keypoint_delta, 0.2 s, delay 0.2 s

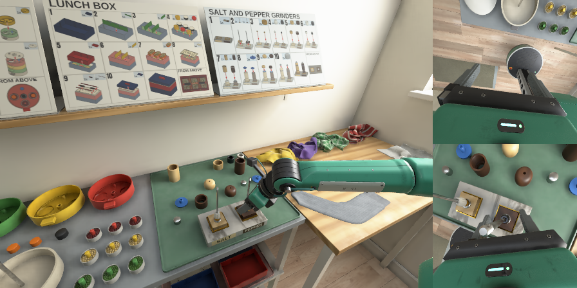R 105 493 436, -39 87 30, 62 0 79, 66. L -460 232 29, 0 100 0, 93 0 37, 110. Base. Head -22 30. Camera 568, 0 50 86, 100 0 0

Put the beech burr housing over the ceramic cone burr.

R501457500 L500500500 B500500500 E500500
